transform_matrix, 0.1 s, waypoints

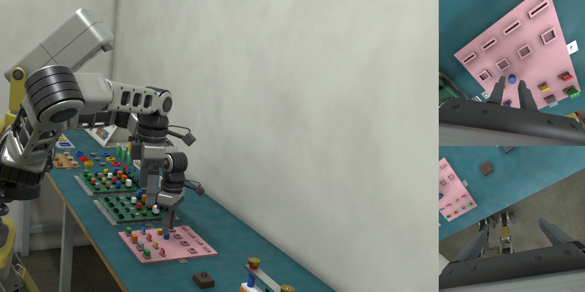R 322 -243 283, 0 0 -100, 0 -100 0, 110. L 452 101 45, 0 0 -100, -52 -86 0, 28. Base. Camera 133 -1406 695, 28 93 -24, 96 -26 12
right matrix: 1.000 0.000 0.000 0.322 0.000 -1.000 0.001 -0.243 0.000 -0.001 -1.000 0.283; gripper: 0.110
left matrix: 0.856 -0.517 -0.004 0.452 -0.517 -0.856 0.001 0.101 -0.004 0.002 -1.000 0.045; gripper: 0.028
base: 0.000 0.000 0.000

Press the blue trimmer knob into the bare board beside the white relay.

left matrix: 0.856 -0.517 -0.004 0.452 -0.517 -0.856 0.001 0.101 -0.004 0.002 -1.000 0.030
base: 0.000 0.000 0.001
